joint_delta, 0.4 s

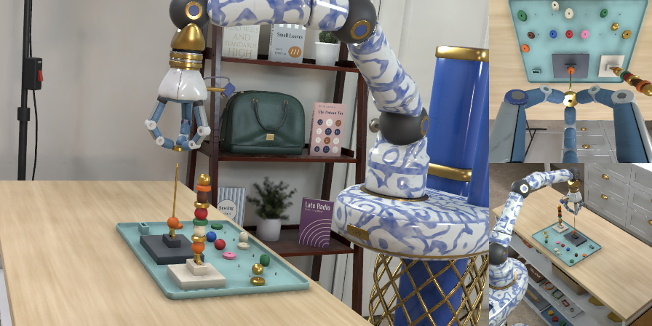R joints -11 47 -42 62 29 80 -68, 626 -94 208, 0 -1 -100, 73 68 0, 19, tips 0 -19 132, 15 9 132, -15 8 133. Torso joints 528. Camera 1315 866 406, -66 -73 -18, -75 65 9

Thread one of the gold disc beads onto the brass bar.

R497511510533504458493485t500506496i492495494m508496495
